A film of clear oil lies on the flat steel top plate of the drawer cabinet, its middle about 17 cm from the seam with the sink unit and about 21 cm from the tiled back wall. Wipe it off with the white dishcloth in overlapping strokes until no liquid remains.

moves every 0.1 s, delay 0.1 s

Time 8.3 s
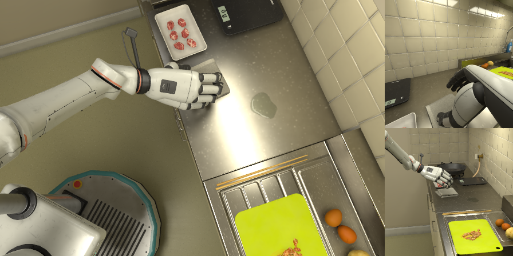C577 R504697339542577548588479457079t521516677i530616678m506617678r482618673l461620655e410590246

R505525510
R502519505
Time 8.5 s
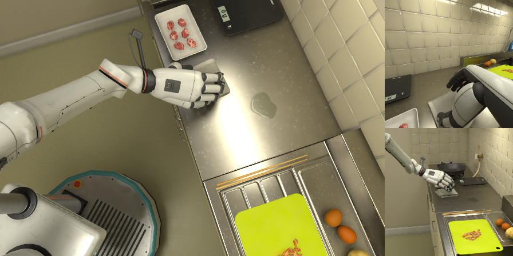C577 R505704342541577548588479458079t521516677i530616678m506617678r482618673l461620655e412595250

R500515501
R500510499
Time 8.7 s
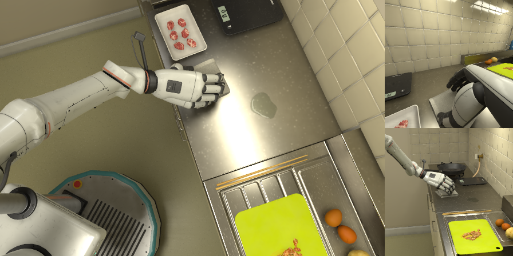C577 R506708343541577548588479458079t521516677i530616678m506617678r482618673l461620655e414598253

R500508499
R500505499
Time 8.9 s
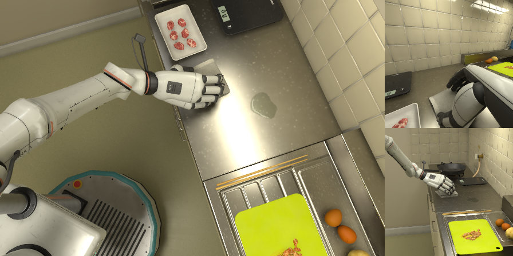C577 R506709343542577549588479458079t522517677i530616678m506617678r482617673l461620655e414599254

hold
hold
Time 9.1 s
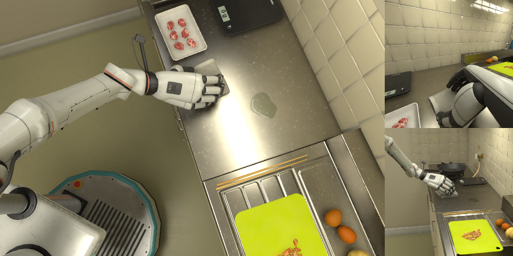C577 R506710343542577549588479458078t523517677i530616678m506617678r483618673l461620655e414599254

R500501499t498504500i500495500m500495500r500495500l500494500
R500499499
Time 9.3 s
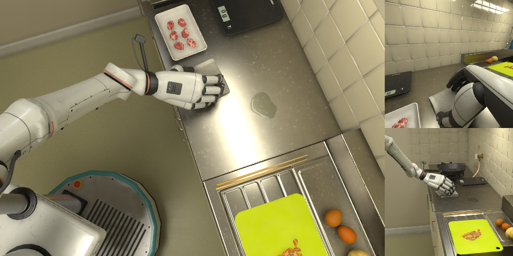C577 R506710343541577549588479458078t523518677i530616678m506617678r483618673l461620655e414599254

Rt498504500i500495500m500495500r500495500l500494500
Rt499504500i500495500m500495500r500495500l500494500
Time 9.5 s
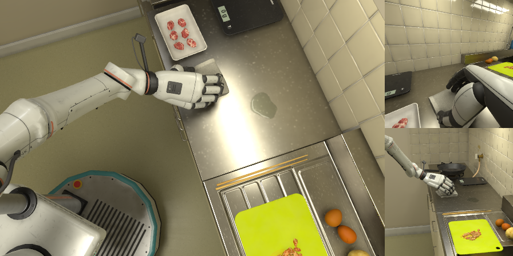C577 R506709343541577549588479458071t522520677i530612678m506613678r483614673l461615655e414599254

R499500498t499504500i500495500m500495500r499495500l500494500
Rt499504500i500495500m500495500r499495500l500494500
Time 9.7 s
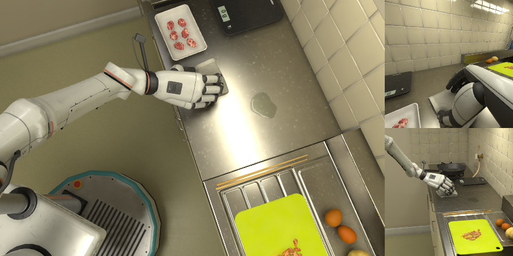C577 R506709343542577549588479458065t522522677i530609678m506609678r483612673l461611655e414599254

Rt499504500i500495500m500495500r500495500l500494500
R500501499t499504500i500495500m500495500r500495500l500494500
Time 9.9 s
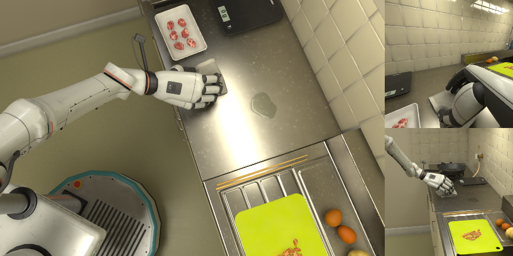C577 R506709343542577549588479458060t522525677i530606678m506606678r482609673l461608655e414599254

Rt499505500i500495500m500495500r500495500l500495500
Rt499505500i500495500m500495500r500495500l500495500
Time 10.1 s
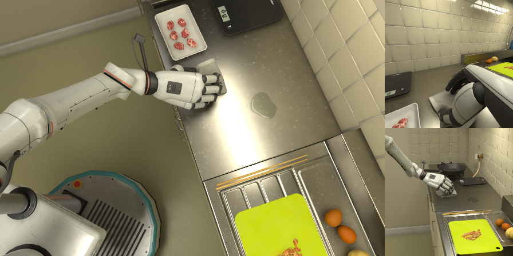C577 R506709343542577549588479458054t522527677i530602678m506603678r483607673l461604655e414599254

Rt499505500i500495500m500495500r500495500l500495500
Rt500505500i500495500m500495500r500495500l500495500
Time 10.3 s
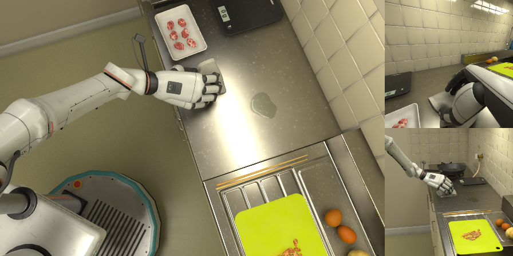C577 R506709343542577548588478458048t522530677i530599678m506600678r483604673l461602655e414599254

Rt500506500i500495500m500495500r500495500l500495500
Rt500506500i500494500m500495500r499495500l500495500
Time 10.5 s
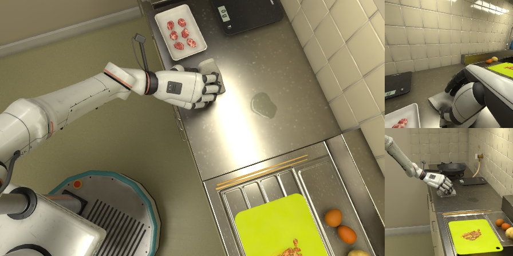C577 R506709343542577548588478458042t522533677i530596678m506597678r483601673l461599655e414599254

Rt499506500i500494500m500494500r499495500l500495500
Rt499506500i500494500m500494500r500495500l500495500
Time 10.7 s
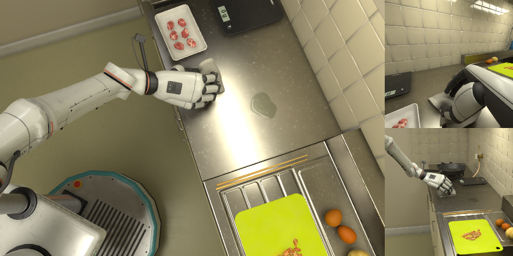C577 R506709343542577548588478458035t522536677i530592678m506593678r482599673l461596655e414599254

Rt499506500i500494500m500494500r500495500l500495500
Rt500506500i500494500m500494500r500495500l500495500
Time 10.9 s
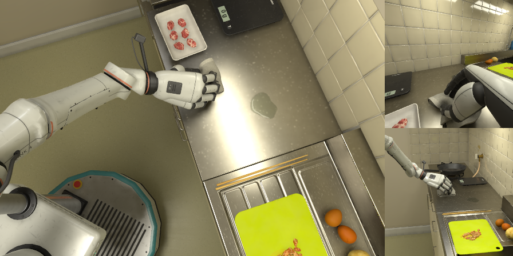C577 R506709343542577548588478458028t522540677i530588678m506589678r483596673l461594655e414599254

Rt500507500i500494500m500494500r500495500l500495500
Rt500507499i500494499m500494499r500495500l500495500
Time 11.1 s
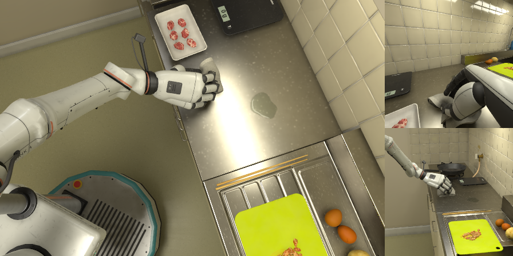C577 R506709343542577548588478458021t522543677i530584678m506586679r483594673l461591655e414599254

Rt499508499i500494499m500493499r499495500l500495500
Rt499507499i500494500m500494499r499495500l500494500
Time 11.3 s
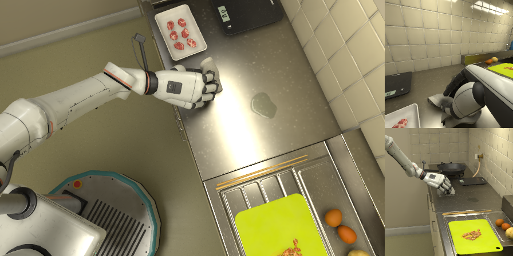C577 R506709343542577548588478458015t522545677i530581678m506583679r483591673l461588655e414599254

Rt500502499m500494499r500495500l500494500
Ri500494500m500493499r500495500l500494500
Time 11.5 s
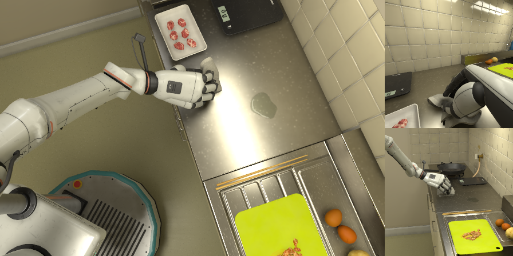C577 R506709343542577548588478458012t521546678i530579679m506581679r482589673l461585655e414599254

Ri500493499m500493499r500495500l500494500
R499502499i500492499m500493499r500495500l500493499
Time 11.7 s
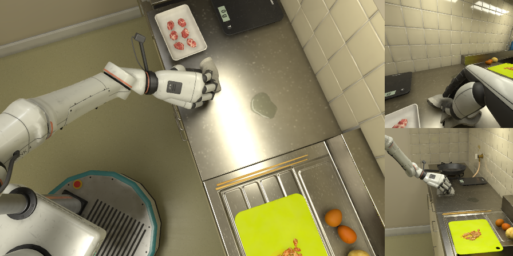C577 R506709343542577548588478458012t522544677i530576679m506579679r483586673l461582656e414599254

R500499499m500493499r499500500l500493499
R502495498m500492499l500494499
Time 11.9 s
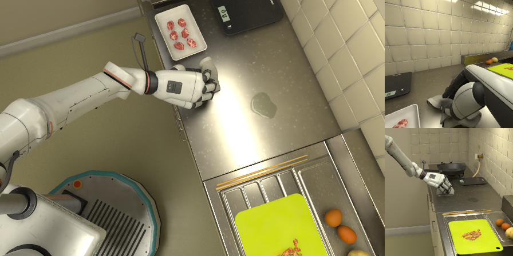C577 R506708343542577548588478458011t522542678i530573679m506576679r483584673l461578655e414599254

R505486497t501518496i499492497m500495497r500499499l500496500
R508477497t502531491i498486495m501492495r500498499
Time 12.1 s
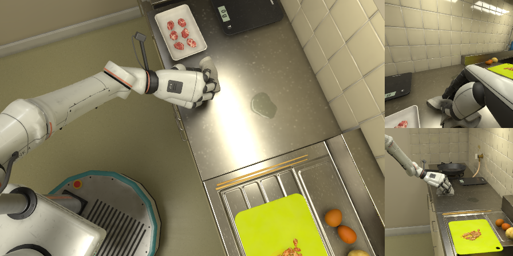C577 R507707343542577548588478458010t522542678i530571678m505574680r482584672l461574655e414598253

R514473497501502500500t503540486i498481492m501490494r501497499
R522476495501503500500
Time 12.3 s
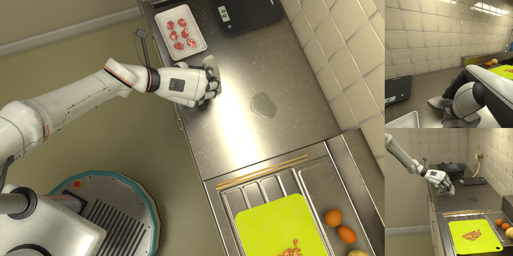C577 R509702342542577549588479458006t522546677i529571678m506575679r482583672l461573655e414596251

R530483493501505500500m501488494
R536490492501508499500t503537486r500499500
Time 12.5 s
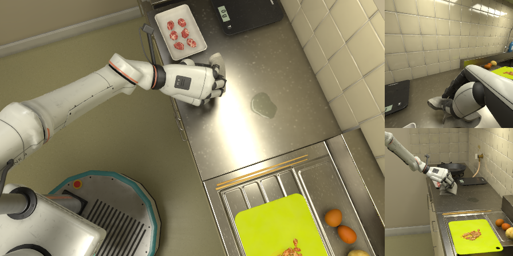C577 R514697341543577548587479455005t522547677i531571678m505575679r483582671l461573655e415595250

R540496492501509499500m501487494
R541498493501509499500
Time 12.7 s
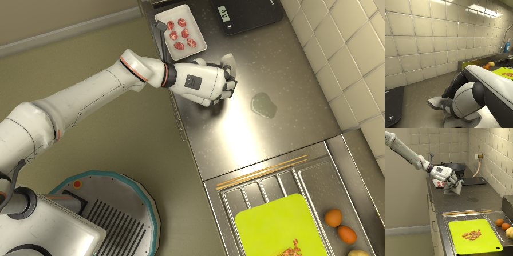C577 R523696339546576545584479450004t522547677i531571678m506575679r483581671l461573655e418597250

R539498492501509499500r500499500
R532499493500508499500
